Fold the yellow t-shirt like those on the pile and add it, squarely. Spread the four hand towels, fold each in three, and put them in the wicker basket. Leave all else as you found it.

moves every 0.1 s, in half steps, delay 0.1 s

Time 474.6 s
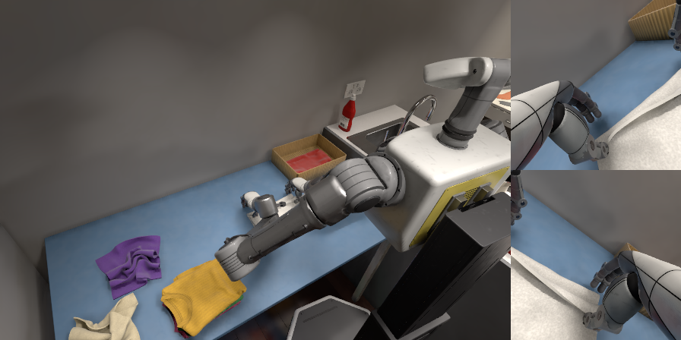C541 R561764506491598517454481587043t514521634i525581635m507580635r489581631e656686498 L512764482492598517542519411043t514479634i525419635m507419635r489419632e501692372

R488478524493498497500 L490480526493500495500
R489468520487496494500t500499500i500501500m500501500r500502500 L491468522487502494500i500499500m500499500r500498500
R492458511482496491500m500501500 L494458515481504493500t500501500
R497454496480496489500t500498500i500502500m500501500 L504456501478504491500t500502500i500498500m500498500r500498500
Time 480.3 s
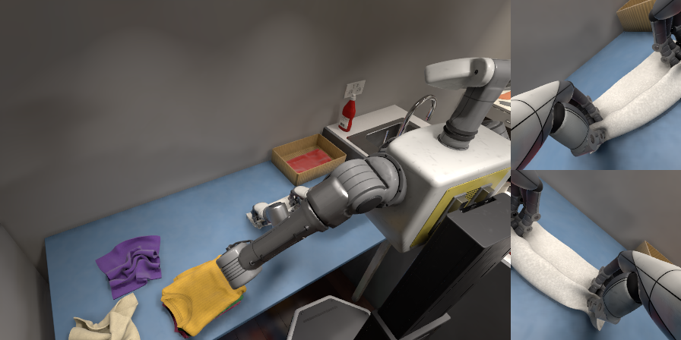C541 R564768492495600507442491581003t518544631i525563634m506564634r489562631e658687498 L525768467496600508546509412010t517459631i524434634m507432634r489435631e502692366

Rt501517493 Lt501483494i499511497
R500504502t501517493 L500502500t501483494m499506498
Rt501517493i499488496 Lt501483494m499507498
Rt501517493r500499500 Lt501482493i499511496r500502500
Rt501517493 L500504500t501482493i499512496
R502502500t501517493 Lt501482493
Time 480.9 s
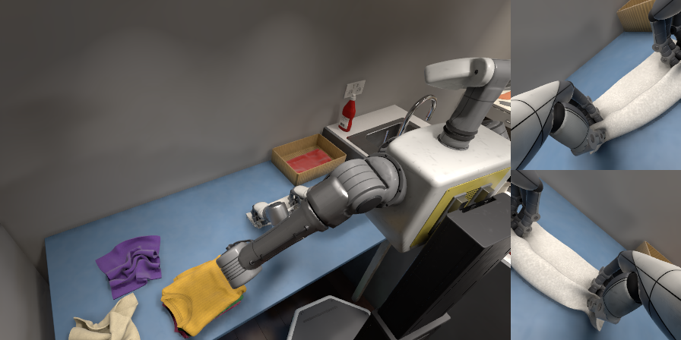C541 R563768492495600507442491581002t518544632i524563634m507563634r489560631e658687498 L524768468496600508546509412009t517459632i524435635m506433635r489436632e502692366

Rt501517493m500494498 Lt501482493
Rt501517493 Lt501481493m500507497r500502500
Rt501518493r500499500 Lt501481493
Rt501518493 Lt501481493
Rt501518493i498488496 Lt501481493
R502496500t501518493r500499500 L500498498t501481493
R502488500t501518492i498487495 L500488498t501481493
R502480502t501518492m499493497r500499500 L498480500t501481493m500508498
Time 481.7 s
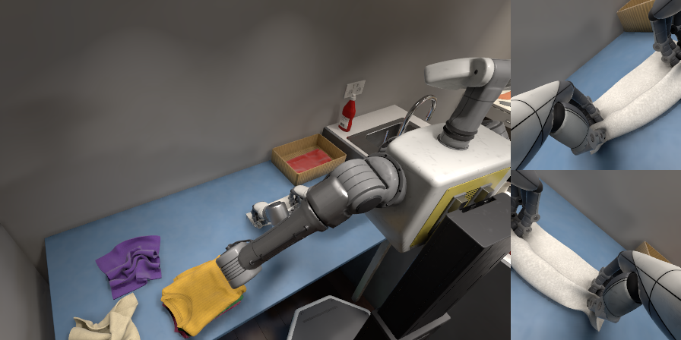C541 R564767492495600507442492581002t518545632i524563635m507563635r489559631e658686499 L524767468496600508546509412009t517459632i524435635m506433635r489436632e502692366

R501474504500502500500t501518492 L496472503t501481493
R501466506t501518492 L499464504t502481492i499513495r500502499
R501462506t501518492e497478517 L499460504t502480492m500509497
R500454510502498500500t501518492 L497454509500502500500t502480492i499514495
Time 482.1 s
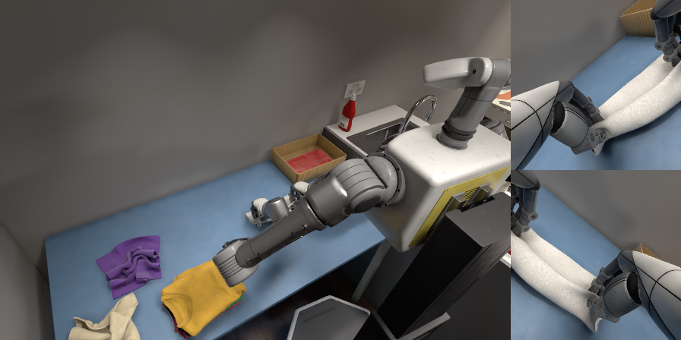C541 R563761493495600507442492581002t518545632i524563635m506562635r489559631e659685500 L523761469496600508546509412009t517458633i524434635m506433636r489438632e500690366

R498450514t501518492 L498448514t502480492e476476516
R499442520502498502500t501518492 L499442518502502502500t502480492e475476520
R502436524503498504500t501518492 L500436524502504502500t502480492r500502500
R502436528502496502500t501518492e509460529 L500436528502504502500t502480492
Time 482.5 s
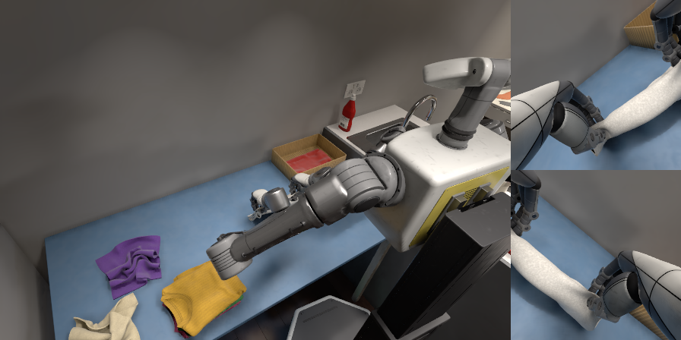C541 R563748498494599508441490580001t518545632i524563635m506562635r489559631e660677507 L522749473496599509545510411008t517458633i525435635m507433636r489438631e494684369

R503438530504496501500t501518492e509456529 L501436532504504501500t502480492
R508440535t501518492e515458528 L508440535504504501500t502480492
R512442541502498502500t501518492e523458529 L512442541502504502500t502480492
R522444551502498502500t501518492e533452531 L522444551502504502500t502480492
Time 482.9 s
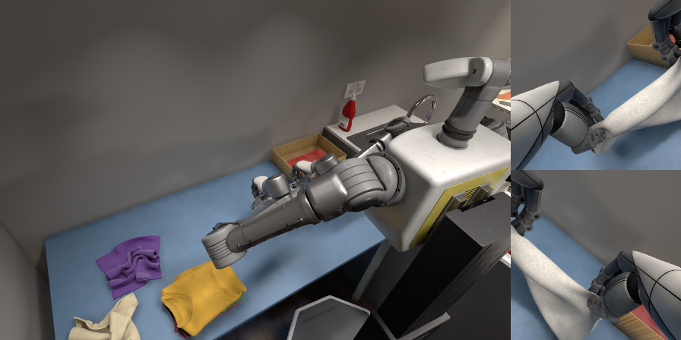C541 R563738504493599510440488579001t518545632i524563635m506562635r489559631e662670511 L523738479495599511542512410008t517458633i525435635m507433636r489439632e492681374

R532444560502498502500t501518492e543448532 L532444560502504502500t502480492
R541448566502498502500t501518492e553448528 L539446567502504502500t502480492
R546448572502498502500t501518492e559446525 L544446572502504502500t502480492
R546454574500498502500t501518492e560448521 L546452574502506502500t502480492
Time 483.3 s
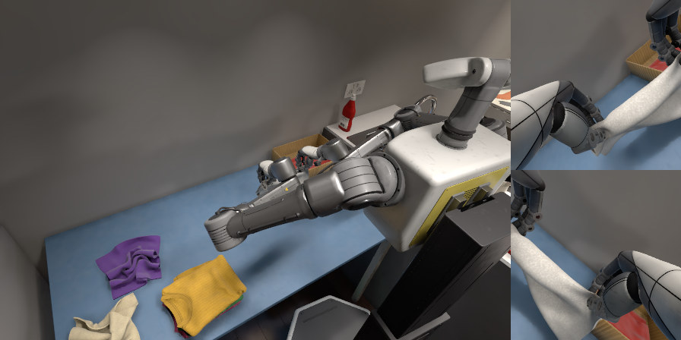C541 R571725519491599512438485577001t518545632i524563635m506562635r489559631e674657519 L530725495495599513539514409008t517458633i525434635m507433636r489439632e492681392

R546460574500498502500t501518492e559454515 L548460573t502480492
R546470572t501518492e556456511 L546470574502504502500t502480492
R544476572502498500500t501518492 L544478572502504502500t502480492
R544484572502498500500t501518492 L541484570502504502500t502480492
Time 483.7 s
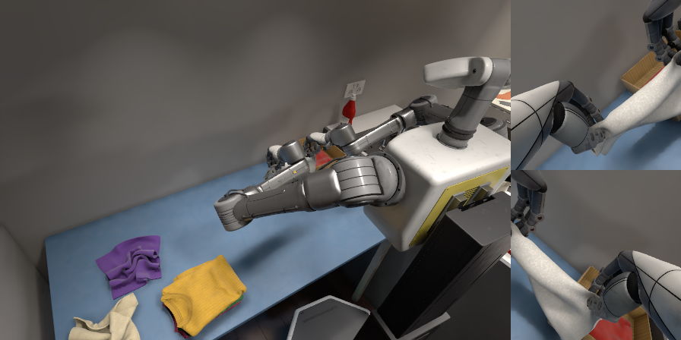C541 R579719533490599512438485577001t518545632i524563635m506562635r489559631e683650521 L538719509494599514537515408008t517458633i525434635m507433636r489439632e496682406

R541488570502498502500t501518492 L541486568502504502500t502480492
R541490570t501518492 L541488568502504500500t502480492
R541490570500498502500t501518492e533474501 L541490570502504500500t502480492e538492571
R542490572t501518492e528472500 L542490572502504500500t502480492e539488571
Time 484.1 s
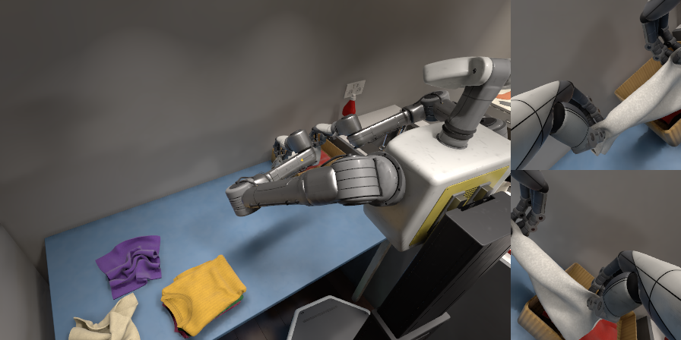C541 R588717551490599512436484575001t518545632i524563635m506562635r489559631e695643521 L548717526494599514534515407008t517458633i525434635m507433636r489439632e506682425

R544490574t501518492e526476500 L542490574504504499500t502480492e545488570
R544492576502498500500t501518492e522482499 L542492574t502480492e549488567
R544492576t501518492e516484499 L542492574502504502500t502480492e553486567
R544492576t501518492e512484500 L544494576502504502500t502480492e555482566
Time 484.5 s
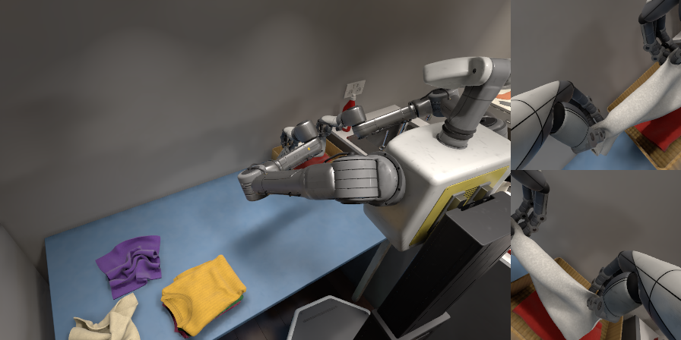C541 R596716565490599513435484574001t518545632i524563635m506562635r489559631e699639521 L556716541495599515532516407008t517458633i525434635m507433636r489439632e513680436

R544494574502500502500t501518493e506486501 L544496574t502480492e558480562
R536496563t501518493 L534496563504502499500t502480492
R528494548500498502500t501518492 L526494547t502480492
R514496524500498500500t501518492i499486495r500499500 L514498524502502500500t502480492m499509496
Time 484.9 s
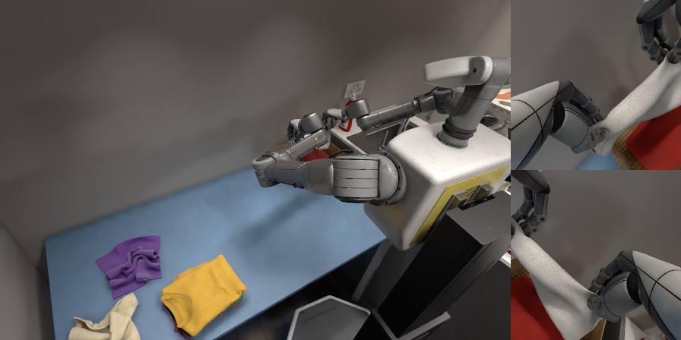C541 R605715582488599513435483574001t518546632i524563635m506563635r489559631e702635521 L565715557494599516530517406008t517458633i525434635m507433636r489439632e526675450

Rt501518492 Lt502480492
Rt501518492 L497498496t502480491
Rt501518492m500493497 Lt502480491
Rt501518492 Lt502480491
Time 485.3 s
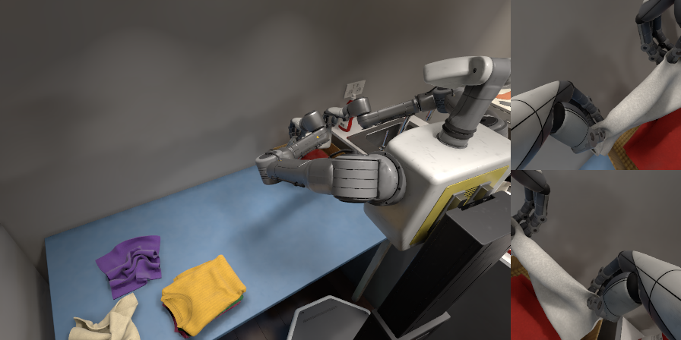C541 R606715583489599513435483574001t518546632i525563635m506563635r489558631e702634521 L566715558494599516530517406008t517458633i525434635m506433636r489440632e527675451

Rt501518492 Lt502480492
Rt501518492 Lt502480492
R497498494t501518492 L497498496t502480492
R497498494t501518492 Lt502480492
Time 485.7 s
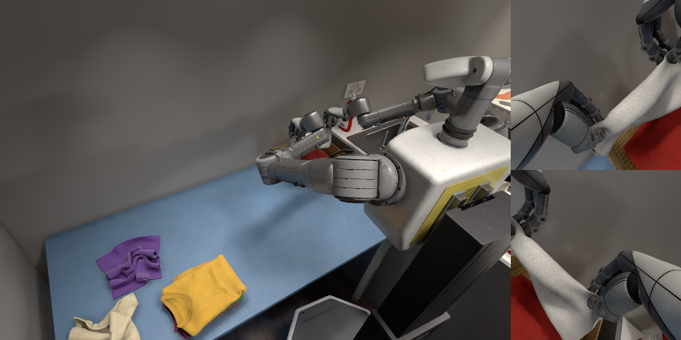C541 R606715583489599513435483574001t518545632i525563635m506563635r489558631e702634521 L566715559494599516530517406008t517458633i525434635m506433636r489440632e527675451

Rt501518492 L497498494t502480491
Rt501518492 Lt502480491i498515495
Rt501518492 Lt502480491
Rt501518492 Lt502480492
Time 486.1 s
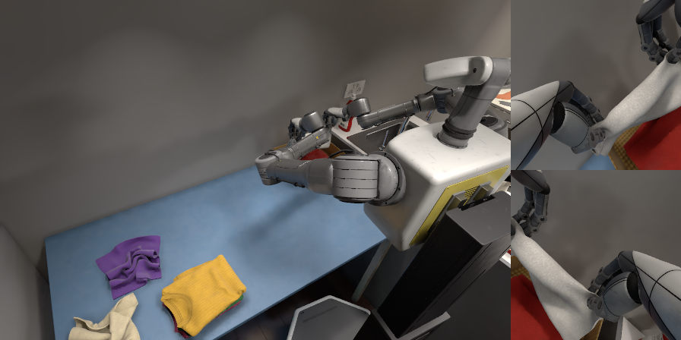C541 R606715583489599513435483574001t518545632i525563635m506563635r489558631e702634521 L565715558495599516530517406008t517458633i525435635m506433636r489440631e527675451

R497496494t501518492 L497496494t502480492
R489490481t501518492 L489492481t502480492
R476484465t501518492 L478488465t502479492
R463478445500502500500t501518492 L463486443500498498500t502479492
R453476431t501518492 L452486429t502479492r500501500e444506454
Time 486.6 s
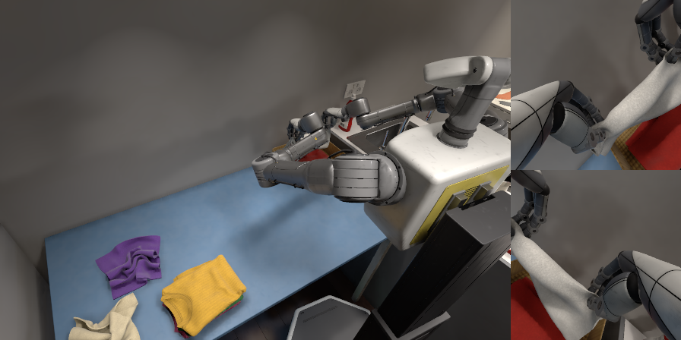C541 R603713578489599513435483574001t518545632i525563635m506563635r489558631e702634521 L563714554495599516530517406008t517458633i525435635m506434636r489440632e524676448

R446476426500502498500t501518492 L447488423t502479491m500510496e439504449
R446480428500502498500t501518492 L448490425498498500500t502479491e445504446
R446486429498502498500t501518492 L448494427498496500500t502479491e449504443
R445488432498502498500t501518492 L448496429t502479491e450500441
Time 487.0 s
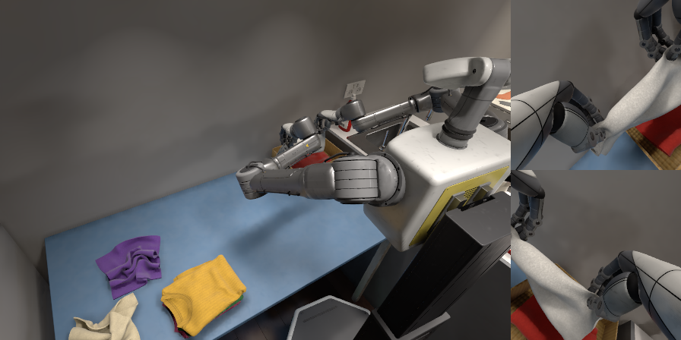C541 R592709563489599513436483575001t518545632i525563635m506563635r489558631e698634522 L552712538495599516531517407008t517458633i525435635m507434636r489440632e511678436

R443492434500502498500t501518492 L446500428498496498500t502479491
R441496432500502500500t501518492e442512507 L442502428t502479491
R436502431500502500500t501518492e436514506 L438506429498496500500t502479491
R432506430500502498500t501518492 L434512427496496501500t502479491
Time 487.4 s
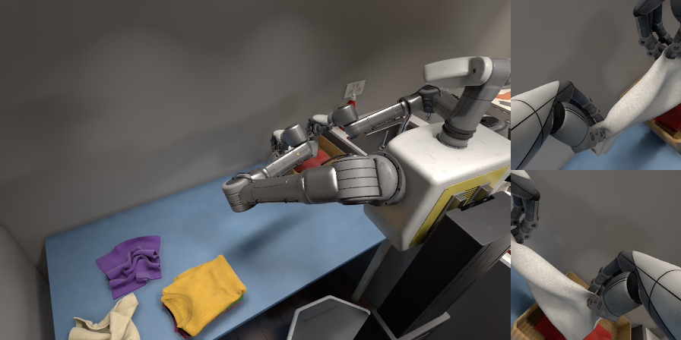C541 R580708550490599512437484576001t518545632i525563635m506563635r489558631e688636524 L540712524495599516534517407008t517458633i525435635m507434636r489440632e501679422

R428510428498504498500t501518492 L432520426496496499500t502479491
R426514429t501518492e416530495 L432524426498494498500t502479491e463488417
R431518432500502500500t501518492e415528489 L434530427498494500500t502479491e467488418
R435520437500502500500t501518492e419530486 L439532433498494500500t502479491e476490423
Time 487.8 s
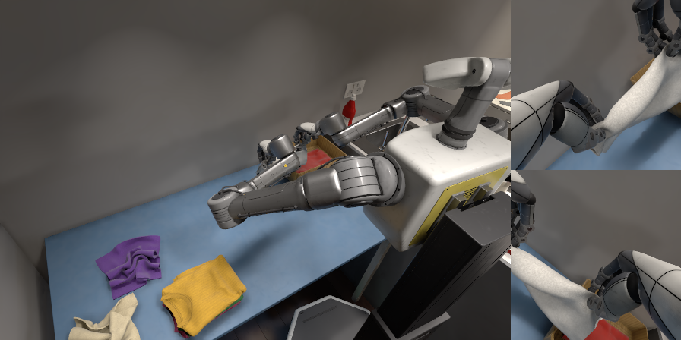C541 R564711535491599511439485578001t518545632i525563635m507563635r489558631e672641523 L526716508495599514537515408008t517458633i525435635m507434636r489440632e492677404

R444522442500504500500t501518492e428532483 L448536439t502479491e483494430
R454524451t501518492e436532482 L457538448500496500500t502479491e490498439
R465528459500502500500t501518492 L469542456500494500500t502479491e497504454
R477532467t501518492 L480542465498494500500t502479491
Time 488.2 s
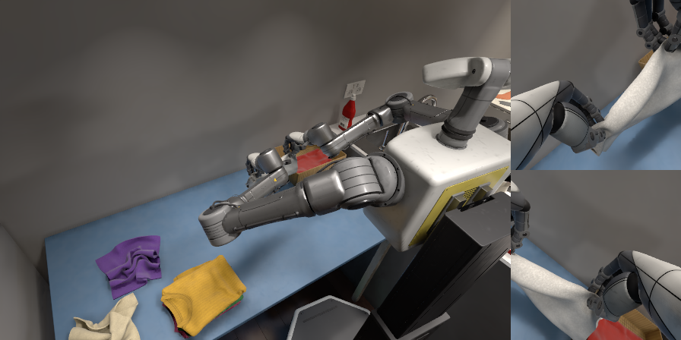C541 R552716523492599512441486579001t518545632i525563635m507563635r489558631e658647520 L515725496495599513540514410008t517458633i525435635m507434636r489440632e488676388

R484544474500502500500t501518492 L487552472498496502500t502479491
R488554478t501518492 L490562477500496502500t502479491
R491562479t501518492e478542477 L493568479t502479491
R493564481500502502500t501518492e480540477 L497568480500498500500t502479491
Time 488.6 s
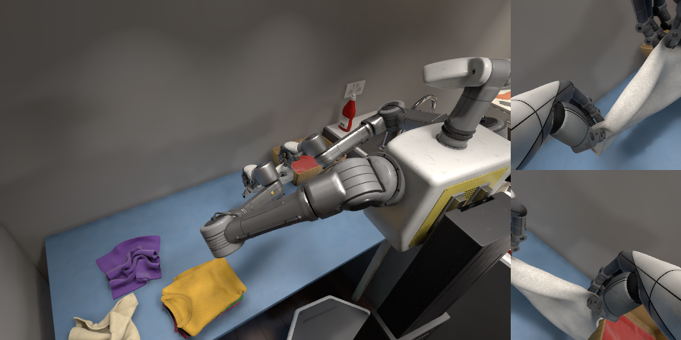C541 R548727518492599511442486580001t518545632i525563635m507563635r489558631e651655516 L512737491494599513543514411008t517458633i525435635m507434636r489440632e490679381

R499558484t501518492 L501560482500496500500t502479491
R505550483t501518492 L505548483t502479491
R511538482500500500500t501518492 L510534484t502479491
R517532479t501518492 L511526482500498500500t502479491
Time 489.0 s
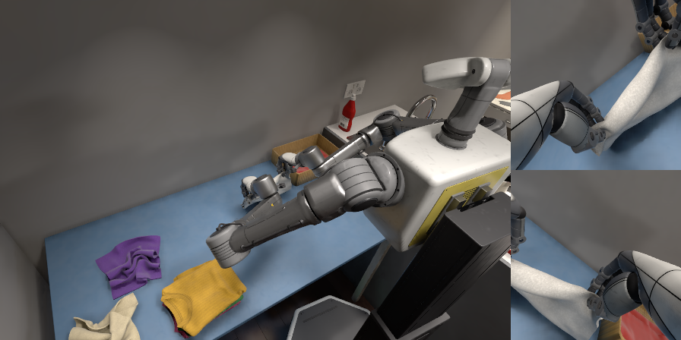C541 R548739515492599512442486581001t518545632i525563635m507563635r489558631e649663512 L511749487494599512545514412008t517458633i525435635m507434636r489440632e494685377

R520526475t501518492 L513520482t502479491
R522524470498500500500t501518492e507516493 L515518479t502479491
R524522470t501518492 L515518479498498500500t502479491
R524522470t501518492 L513516480t502479491e505504493
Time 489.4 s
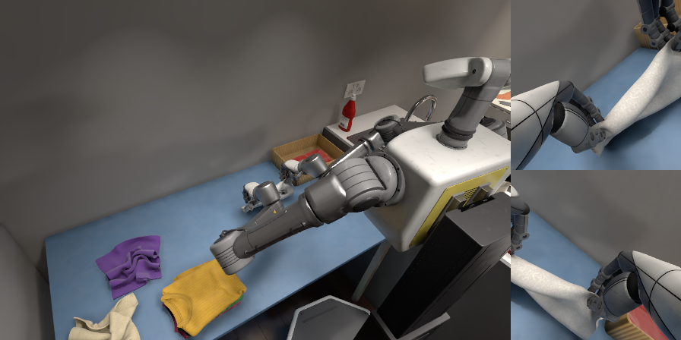C541 R551745509492599511443487581001t518545632i525563635m507563635r489558631e650668510 L514754483494599512545513412008t517458633i525435635m507434636r489440632e497688374

R524524470498500498500t501518492 L513514480t502479491
R520522471t501519492 L513514480498500498500t502478491
R520524471t501519492 L513514482t502478491
R520526471t501519492 L514514484t502478491
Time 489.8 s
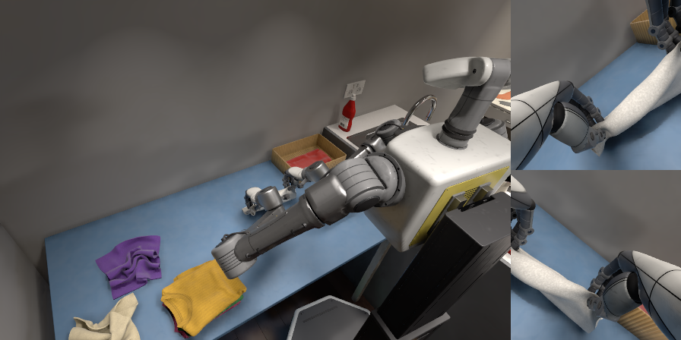C541 R556751502493599510442488581001t518545632i525563635m507563635r489558631e653674507 L517758479495599511546512412008t517458633i525435635m507434636r489440632e499690371

R520526471498500498500t501519492i497486495e502516489 L513514482498500500500t502478491
R520528471t502519492m500492497r500499500e501514492 L511514482t502478491
R518526473498500498500t502519492 L512512484498500498500t502478491i498515495
R520526471t502519491i498485494 L512512484t502478491
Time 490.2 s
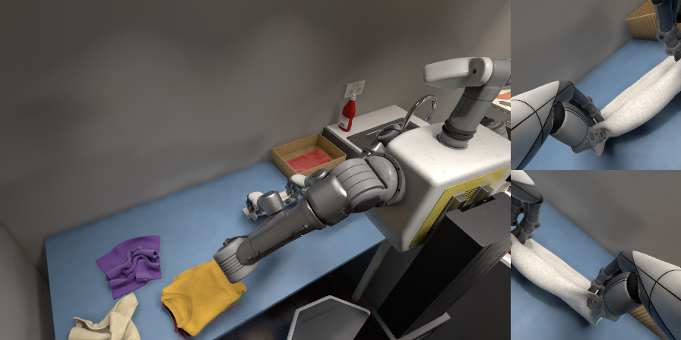C541 R559756497494599509442489581001t518545633i524562635m507562635r489557631e654676505 L518761476495599510546511412008t517458633i525435635m507434636r489440632e500691369

R520524471498500498500t502520491m499492497 L512510484498500498500t502478491r500501500
R518522473t502520491 L512512484t502478491
R518520475498500498500t502520491 L512510484498500500500t502478491
R518518475t502520491r500499500 L512510484t502478491
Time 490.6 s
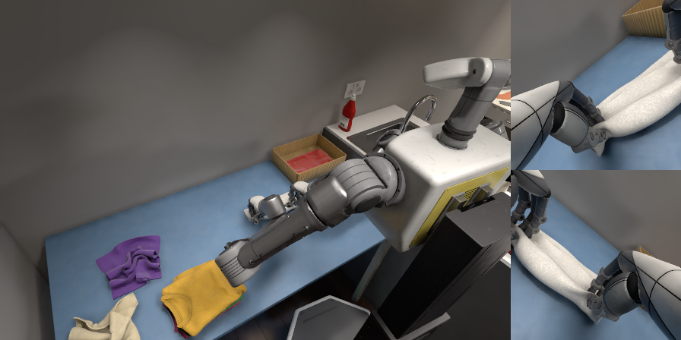C541 R563761491495600508442491581001t518545633i525562635m507562635r489557631e655681503 L521763472496600508546509412008t517459633i525436636m507434636r489440632e501692367

R516518475t502520491e501510492 L512508484498500498500t502477491
R514516475498500498500t502520491 L512508484t502477491r500501499
R511510482t502520491 L508506487t502477490
R510506486t502520491 L507504491498500500500t502477490i497515494
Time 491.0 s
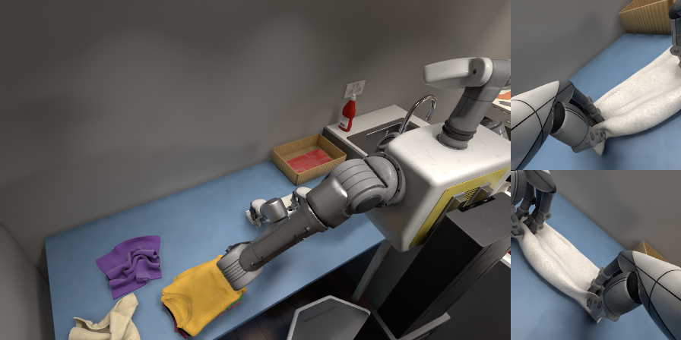C541 R566765487496600506442493581001t518545633i525562635m506562635r489556631e656684501 L523766469497600507546508412008t517459634i526436636m507434635r489440632e503693365

R507504491t502520491 L505502493t502477490r500501500
Rt502520491 L504500497t502477490e497496507
Rt502520491 Lt502477490e495496507
Rt502520491 Lt502477490
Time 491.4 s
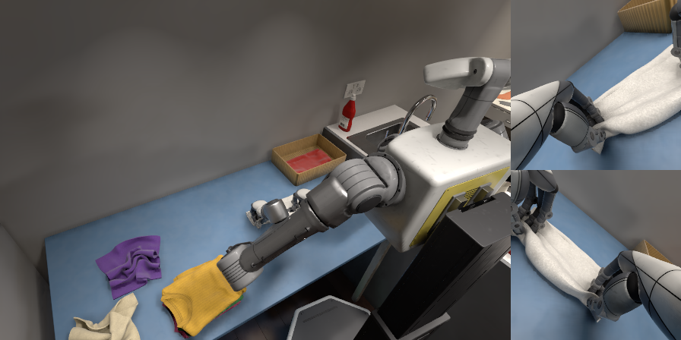C541 R566766485496600506442493581001t518545633i525562635m506562635r489556631e657685500 L523766468497600506546507411008t517459633i525435635m507434635r489441632e502692365

R502498500t502520491 Lt502477490
R502494502t502520491 L500496500500498500500t502477490
R501490504t502520491 L500492502t502477490
R497482509t502520491 L499484504t502477490
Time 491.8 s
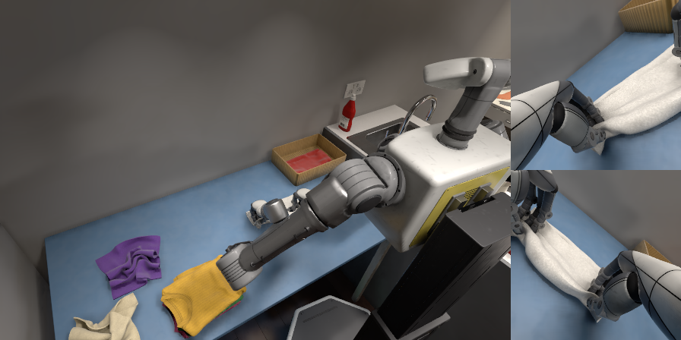C541 R566765485496600506442493581001t518545633i525562635m506562635r489556631e657685500 L523766468497600506546507412008t517459634i525436635m507434635r489441632e502692365

R496474513500500502500t502520491 L497478507502500502500t502477490
R494468515502500502500t502520491 L497474509t502477490
R495464517502500502500t502520491e495476517 L497470509t502477490
R495458517502500502500t502520491e495472521 L498466511502500502500t502477490
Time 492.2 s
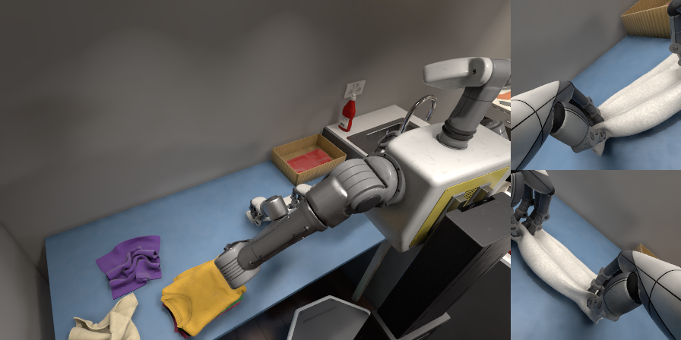C541 R565760488495600507442492581001t518545633i525562635m506562635r489556631e657682502 L522761470497600507546508412008t517459633i525435635m507434635r489441632e501691365

R493452521502498502500t502520491e499470522 L496462513t502477490
R494446523502498502500t502520491e501468522 L496458515502500502500t502477490
R494442527505498503500t502520491e502464524 L499454518502502502500t502477490
R494438527505498503500t502520491e502462526 L501452520502502502500t502477490
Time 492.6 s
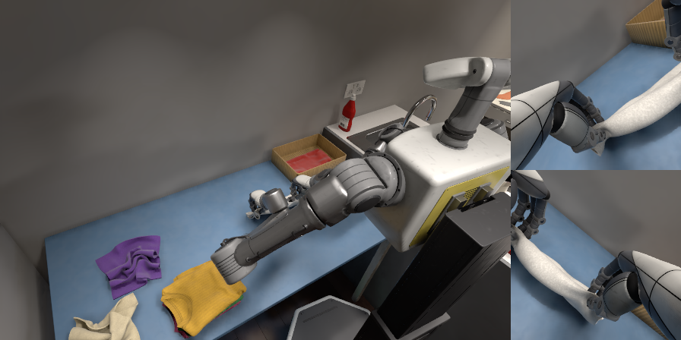C541 R563750493494599508441490580001t518545633i525562635m506562635r489556631e657676506 L521753473496600509546510412008t517459633i525435635m507434636r489441632e499689367

R494436529505498503500t502520491e504460526 L501450520505502503500t502477490
R495436531t502520491e506460525 L499450522t502478490
R495438533502498502500t502520491e508458525 L502450524502502502500t502478490
R498440537505496503500t502520491e510458525 L504452528502504502500t502478491
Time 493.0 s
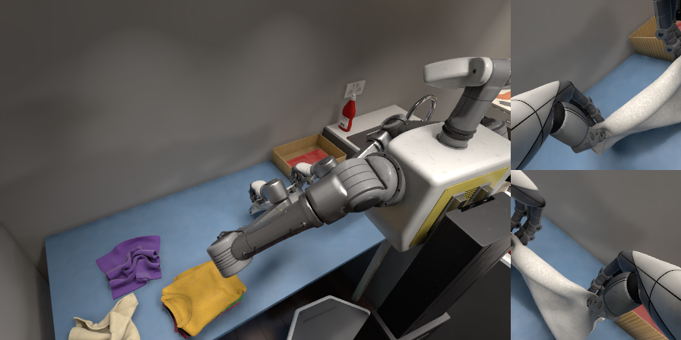C541 R561737500492599511440486579001t518545633i525562635m506562635r489556631e658668512 L520743478494599511545513411008t517459633i525435635m507434636r489441632e496686370

R502442540t502520491e516458524 L507452533502504502500t502478491
R513442546505498503500t502520491e526456524 L514452540502504502500t502478491
R523440553t502520491e539450526 L526448549t502477491
R532440560503498504500t502520491e546448525 L535448555502504502500t502478491
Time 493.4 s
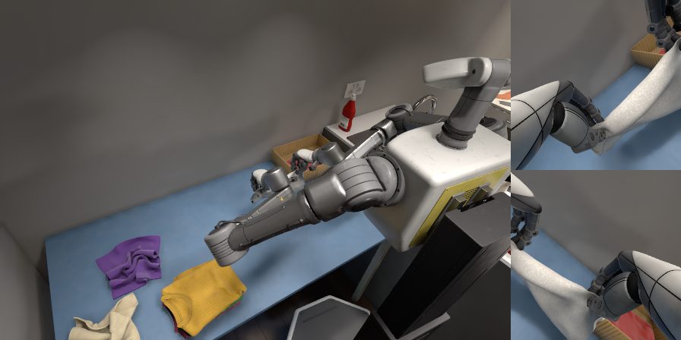C541 R562725509489598514439483577001t518545633i525562635m506562635r489556631e661659517 L522734486494599513542514410008t517459633i525435635m507434635r489441632e493684377

R537442567503498504500t502520491e554446524 L540448563502504502500t502477491
R542446572505498503500t502520491 L543452566502504502500t502478491
R544452574t502520491 L545458568502504502500t502478491
R546460574502498502500t502520491 L547466569502504502500t502478490e522500586
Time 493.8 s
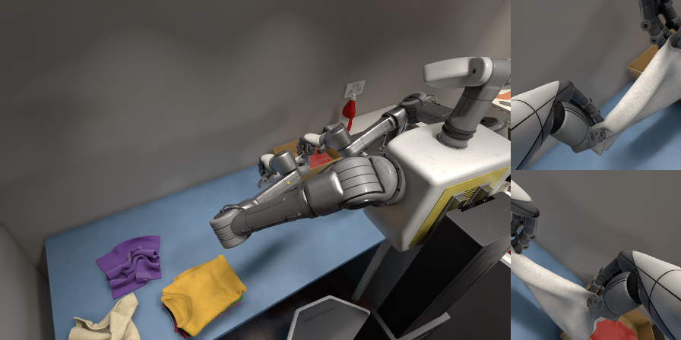C541 R569713524487598516438480576001t518545633i525562635m506562635r489556631e673648522 L530724500494599515539516409008t517458633i525435636m507434635r489441632e495684392

R544468574503498504500t502520491 L547472569502504502500t502478491
R544478574505498503500t502520491e557468503 L545482570502504500500t502478491
R544488574t502520491e549474500 L545490570502504500500t502478491
R547490578502498502500t502520491e550482496 L548494573504504501500t502478491
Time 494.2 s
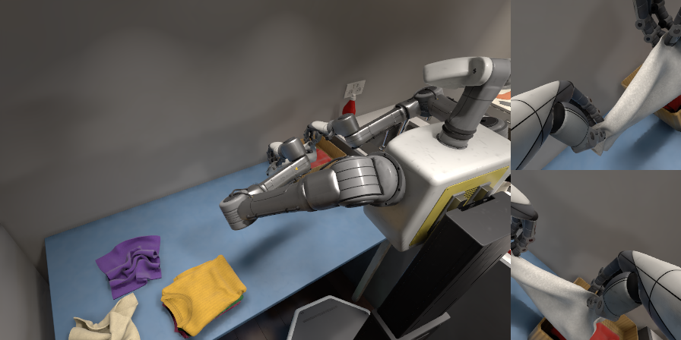C541 R579708542485597518438477575001t518545632i525562635m506562635r489556631e688639523 L541719517494599516536517408007t517458633i525435636m507434635r489441632e502685413

R551492581503498504500t502520491e552484494 L551494577504504501500t502478491
R555492582505498503500t502520491e546482495 L555496578504506501500t502478491
R556492584505498503500t502520491 L555496580t502478491
R554494585503498504500t502520491 L553496579502504502500t502478491
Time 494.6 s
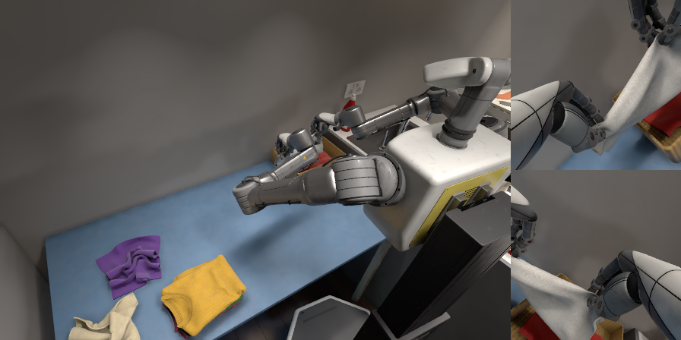C541 R588707558484597519437475573000t518545632i525562635m506562635r489556631e696636522 L550719532494598517533519408007t517458633i525435636m507435635r489441632e509685425

R551494581503498504500t502520491 L549496577504504499500t502478491e554482571
R544494576t502520491 L544496572504504499500t502478491
R537494569502500502500t502520491 L537496567t502478491
R526496563504500501500t502520491 L527498558t502478491
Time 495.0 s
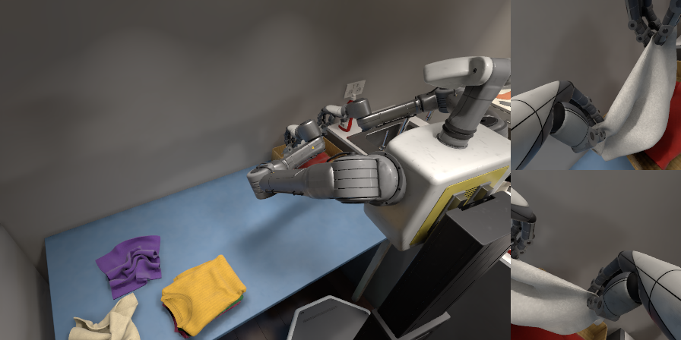C541 R598706576482596520436473572000t518546632i525562635m506562635r489556631e703634521 L561718549494598518531519407007t517458633i524435636m507435635r489441632e520682440

R517498556t502520491 L518498552504502501500t502478491
R509502547502500502500t502520491 L509504543t502478491
R503508542t502520491 L502510536502500500500t502478491
R500520538502500502500t502520491e470524505 L499520533t502478491
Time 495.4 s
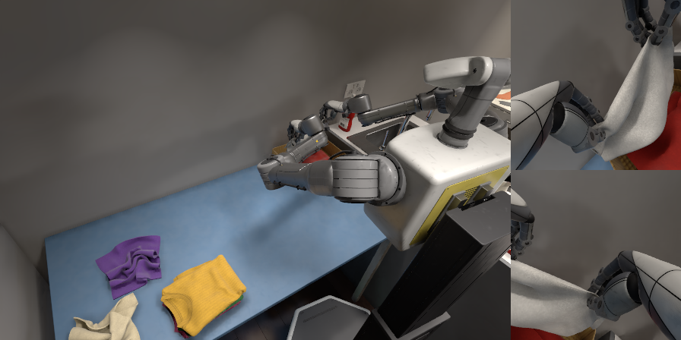C541 R602707588481596521436471572000t518546632i525562635m506562635r489556631e703634521 L565719560493598519530520407007t517458633i524435636m507435635r489441632e529679449

R500530536t502520491e468532503 L499530533t502478491
R499542535t502520491e467544499 L501542530t502478491
R497550533502500502500t502520491e461554498 L498548527t502478491
R495552531t502520491 L494552523t502478491
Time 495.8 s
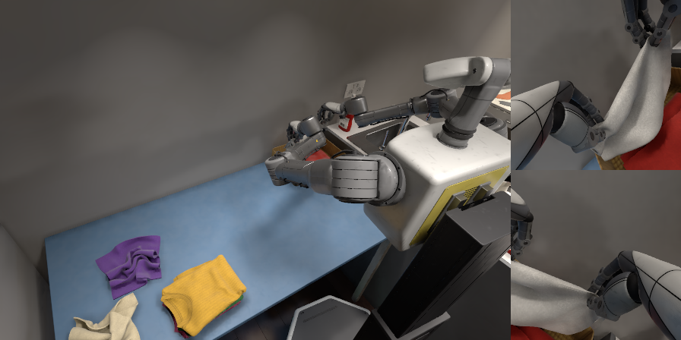C541 R602715596480596522436471571000t518546632i525562635m506562635r489556631e698640521 L565726568494598519530520407007t517458633i524435636m507435635r489441632e536678453

R494554525t502520491 L491552522t502478491
R493546517t502520491 L490546514t502478491
R494534511502502500500t502520491 L493534505t502478491
R495516505t502520491 L496518499t502478491
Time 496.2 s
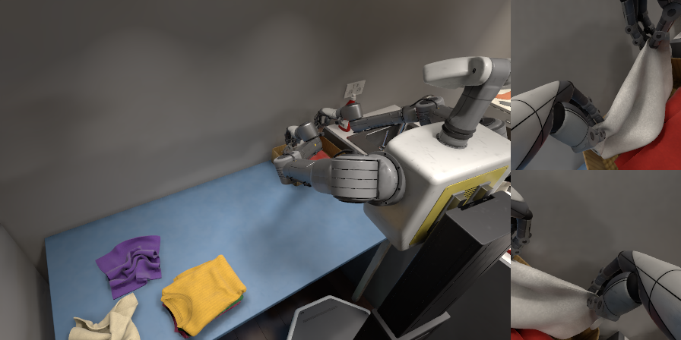C541 R600725602479595522436470571000t518546632i525562635m506562635r489556631e690651520 L564736573494598519530520407007t517458633i524435636m507435635r489441632e544679456

Rt502520491 Lt502478491
Rt502520491 Lt502478491
Rt502520491 Lt502478491
Rt502520491 Lt502478491
